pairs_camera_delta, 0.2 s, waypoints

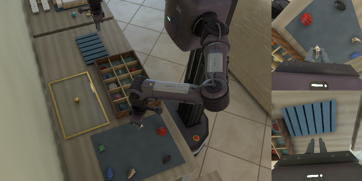R -232 -385 1660, 0 62 78, -37 -73 58, 16. L 16 159 1266, 0 62 78, -32 74 -59, 25. Base. Camera 1198, 0 -62 -79

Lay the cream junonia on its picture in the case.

R: position x=+0 y=+0 z=+0 | L: position x=-14 y=-51 z=+41 rotation rx=+0.0 ry=+6.2 rz=+7.8 grip=-3 | base forward=+0 left=+0 turn_left=+0.0
